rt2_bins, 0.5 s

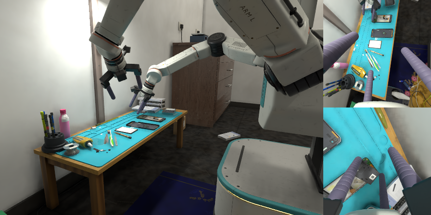R 812 -205 337, 45 12 -89, 85 24 46, 75. L 637 148 536, 27 -68 -68, -94 -34 -3, 116. Camera 137 817 652, 43 -87 -24, -89 -45 1

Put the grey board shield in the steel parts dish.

0 81 68 144 135 103 124 95 128 128 128 128 128 128 0
